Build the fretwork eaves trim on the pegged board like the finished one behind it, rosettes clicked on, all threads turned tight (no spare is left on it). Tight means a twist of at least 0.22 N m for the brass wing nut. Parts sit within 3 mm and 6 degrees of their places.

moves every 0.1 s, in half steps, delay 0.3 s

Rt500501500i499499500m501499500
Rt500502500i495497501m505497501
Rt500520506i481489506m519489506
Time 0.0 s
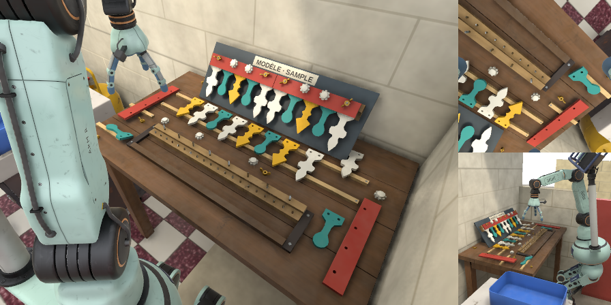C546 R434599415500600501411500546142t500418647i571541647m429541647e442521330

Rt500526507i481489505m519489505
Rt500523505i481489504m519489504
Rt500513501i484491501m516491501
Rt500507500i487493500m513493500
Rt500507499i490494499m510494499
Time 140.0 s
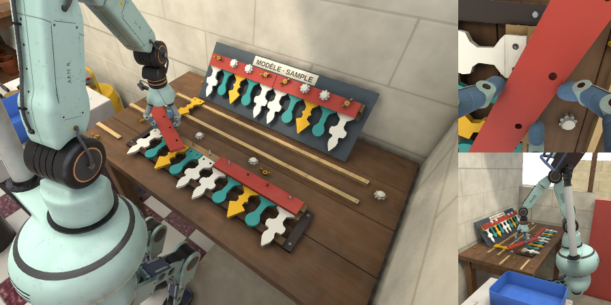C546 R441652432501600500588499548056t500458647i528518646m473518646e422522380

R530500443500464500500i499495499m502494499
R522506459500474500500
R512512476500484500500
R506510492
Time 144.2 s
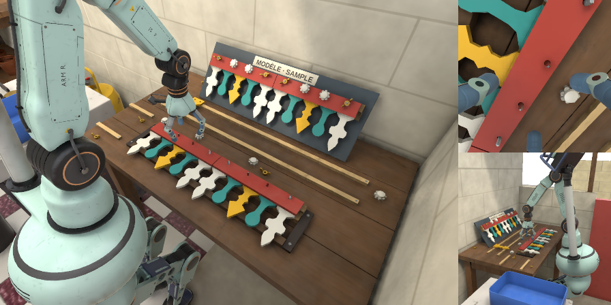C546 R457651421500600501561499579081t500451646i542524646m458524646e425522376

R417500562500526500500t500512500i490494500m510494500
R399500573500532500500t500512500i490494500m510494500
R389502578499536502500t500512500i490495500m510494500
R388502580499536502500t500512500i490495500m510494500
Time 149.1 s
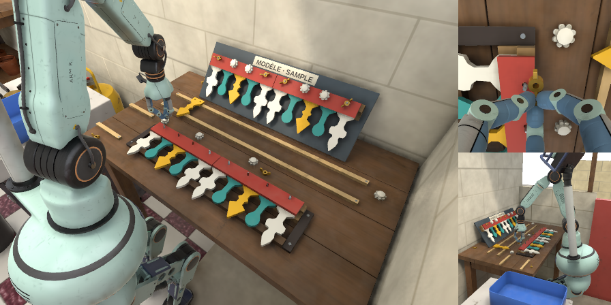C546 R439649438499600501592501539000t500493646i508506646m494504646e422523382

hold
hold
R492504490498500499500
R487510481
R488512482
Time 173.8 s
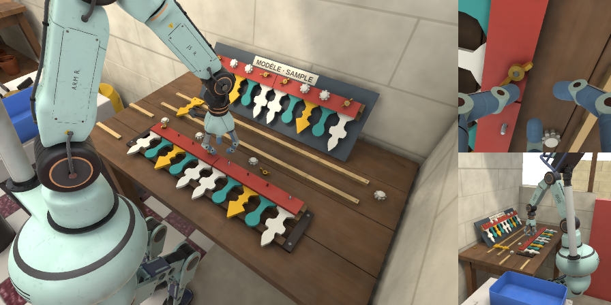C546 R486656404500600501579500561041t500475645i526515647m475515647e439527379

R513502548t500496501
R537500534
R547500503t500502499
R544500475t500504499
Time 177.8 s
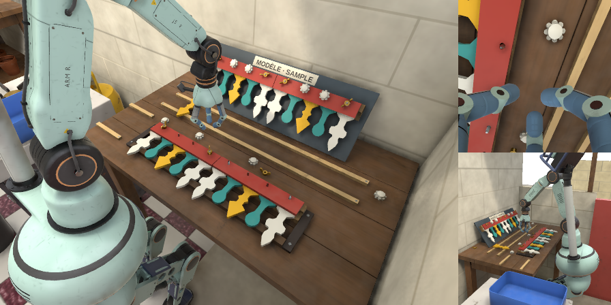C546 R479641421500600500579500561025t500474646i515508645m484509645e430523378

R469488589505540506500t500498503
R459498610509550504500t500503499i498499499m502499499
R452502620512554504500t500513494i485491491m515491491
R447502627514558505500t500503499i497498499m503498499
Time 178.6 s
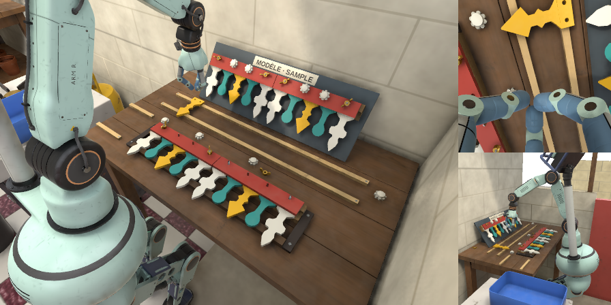C546 R465629457499599511600500510007t500485644i509504642m491505642e428525384

R450502626514558498500
R452504618513552495500
R456506604512546494500
R468522580511536495500
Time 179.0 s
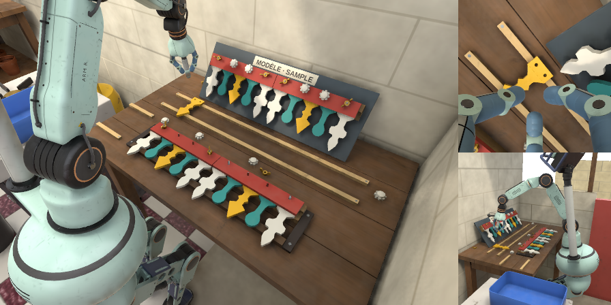C546 R454629486507598520594500466024t500480647i517510646m483510646e427531397

R483552545507520497500
R495578521
R504594512503502500500
R518590520
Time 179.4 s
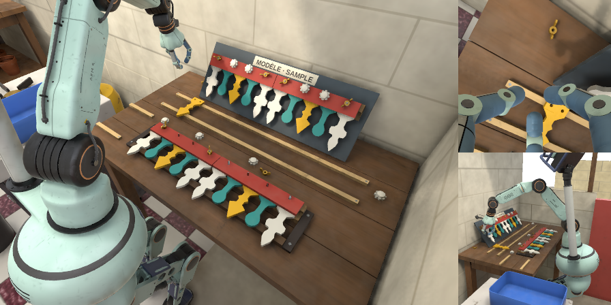C546 R446635506517596523578501438024t500480647i517510646m483510646e423542413

R533570536
R547550548
R551532556
R546520552
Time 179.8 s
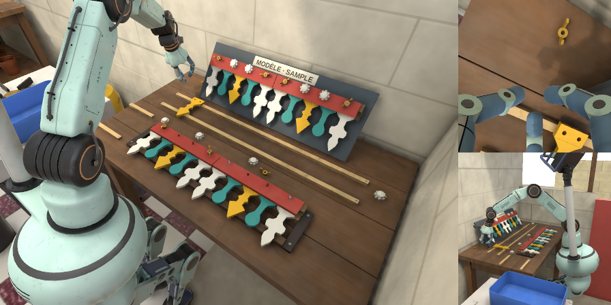C546 R448651510517596523578501437024t500480647i517510646m483510646e425549419

R537512538
R523506523
R510502510
hold
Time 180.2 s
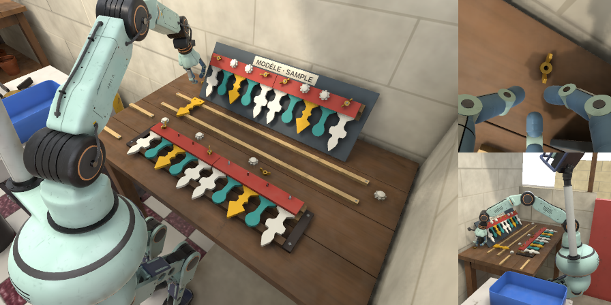C546 R459658521517596523578501437024t500480647i517510646m483510646e429563429

R500500500
hold
R504508501
R510522500
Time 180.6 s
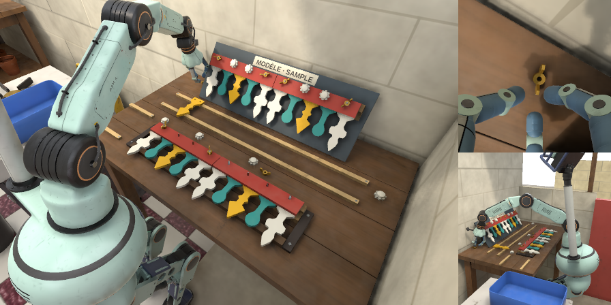C546 R461658524517596524578501437024t500480647i517510646m483510646e431567430

R511532498
R506532499
R503524500
hold
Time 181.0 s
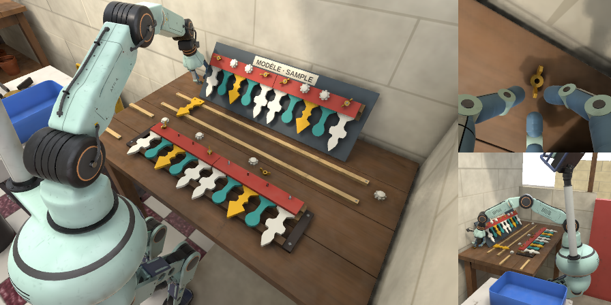C546 R462662523517596524578501437024t500480647i517510646m483510646e431569431

R500502500
hold
hold
Rt500505500i496498500m503498500
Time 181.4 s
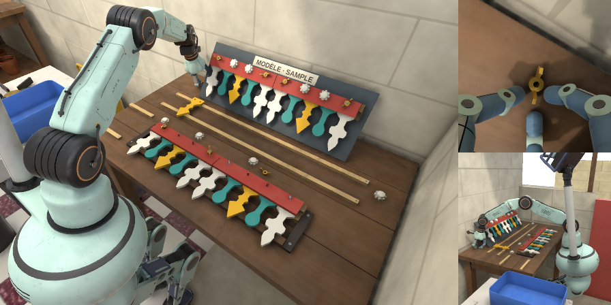C546 R463666523518596524578501437024t500480647i517510646m483510646e432571432

hold
Rt500505500m503498500
Rt500505500i496498500m503498500
Rt500505500i496498500m503498500
Rt500505500i496498500m504498500
Rt500505500i496498500m504498500
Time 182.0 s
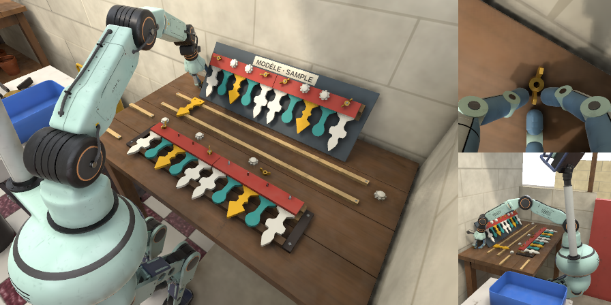C546 R463666523518596524578501437016t500485647i514508646m486508646e432571432

Rt500505500i496498500m504498500
Rt500501500i500499500m504498500
Rt500499499m504498500
Rm504498500
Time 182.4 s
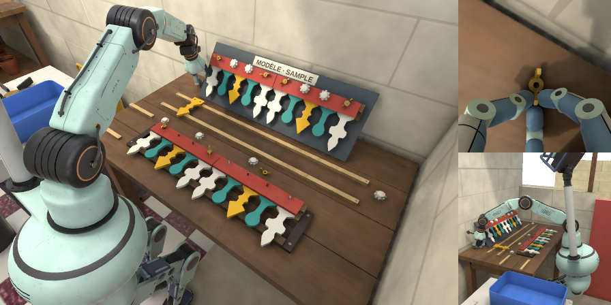C546 R463666523518596524578501437006t500491647i510506647m490506646e432571432

Ri500500499m504497500
Rt500504499i495497498m503498498
Rt500507497i492496496m505497496
R500492500t500506498i494496497m503498497
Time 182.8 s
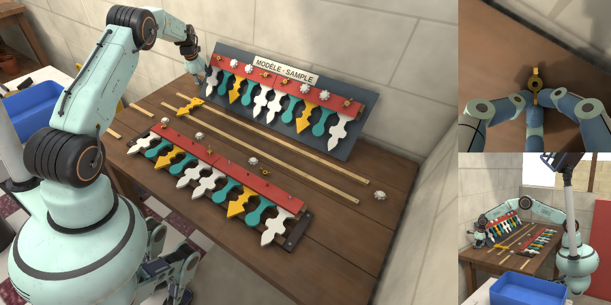C546 R463666523518596524578501437004t500490647i511506647m493504647e432571432

R500478500i494496497m504498497
R491466489t500506497i493495496m505497497
R476462471
R461464455i492494496
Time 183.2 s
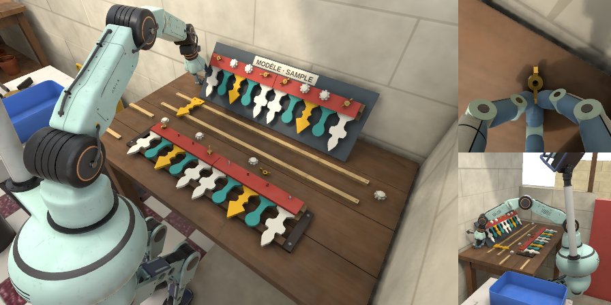C546 R463664524518596524578501437000t500492646i509506646m495503645e432571432

R451468444t500506497i492494495
R453474445t500507497m505497497
R466482459t500508496i491493494m506496496
R478490475i490493494m507496496
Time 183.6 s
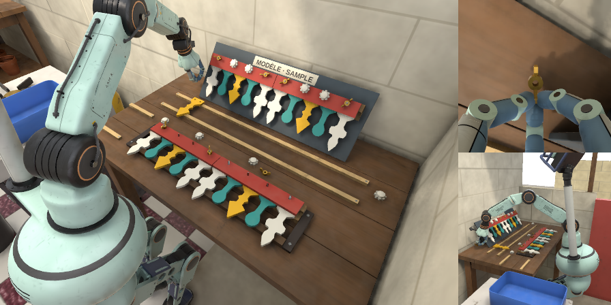C546 R457657516518595524578501437000t500492646i508506646m496503645e429560427

hold
R498500499
hold
hold
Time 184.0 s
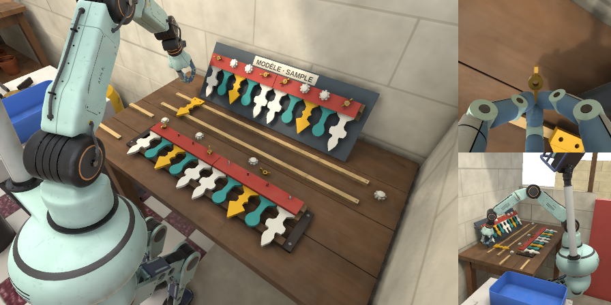C546 R450653508518595524578501437000t500493646i508506646m496503645e426550420

R502484497
R504470488497500500500
R512470462496500502500
R523478436496500502500t500509495i490492493m506497496
R530486416495500504500
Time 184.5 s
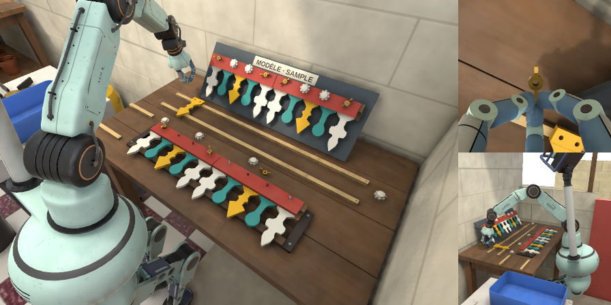C546 R450652508517596524578501437000t500493646i508506646m496502645e426549419

R531496404494500505500
R534500399494500505500
R535498398492500504500
R534498399492500504500
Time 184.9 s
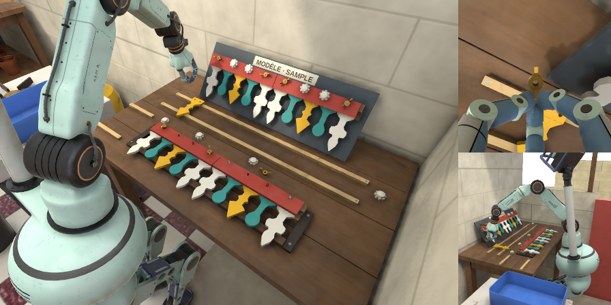C546 R454647495516596521578501437000t500493646i508506646m496503645e427541411

R535498402494498505500m505497497
R535498402492498504500
R533498401493500503500
R533500401493500503500
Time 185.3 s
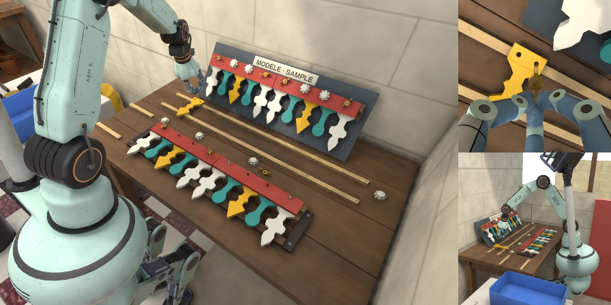C546 R461647473512598517578501438000t500493646i508506646m496503645e430533399

R534500404492500504500
R534498399492500504500
R534498399492500504500
R534500399492500504500
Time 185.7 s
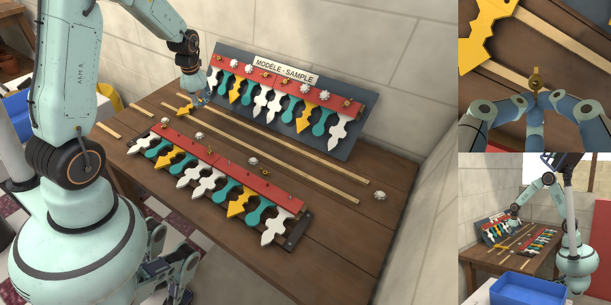C546 R469647451509599513579501438000t500493646i508506646m496503645e430527388

R533500401492498504500
R534500399492498504500
R534498399492500504500
R534498399493500503500
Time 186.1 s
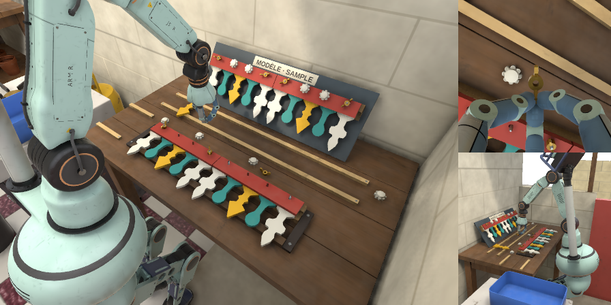C546 R476647429506599509579501439000t500493646i508506646m496503645e430524379

R534500404493500503500
R533500408492500504500
R530502416492500504500i490491493m505498498
R520508441
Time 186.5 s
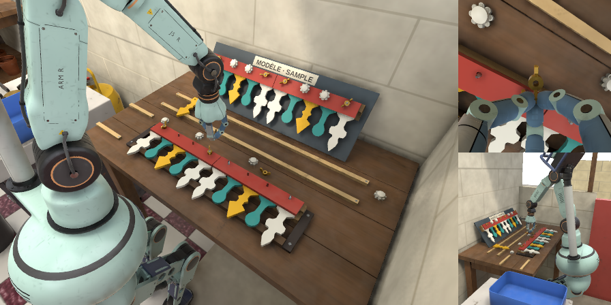C546 R483647406503600504579501439000t500493646i508506646m496503645e430522373

R510514468
R505510489
hold
hold
